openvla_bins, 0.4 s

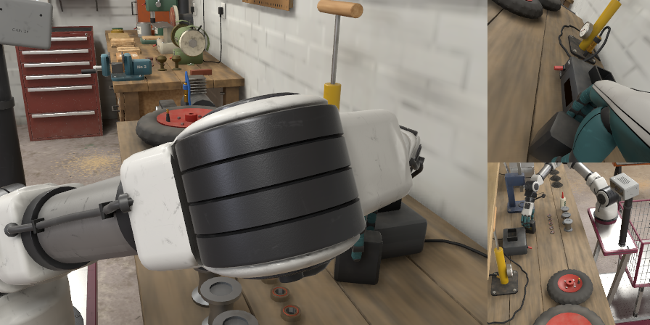R 190 134 826, 0 93 36, 15 -36 92, 55, tips 15 11 124, 21 82 125, 5 80 125, -12 83 122. Camera 491, 1 -93 -36

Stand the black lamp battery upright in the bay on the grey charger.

128 128 128 128 128 128 120 128 133 128 128 124 128 128 124 128 128 124 128
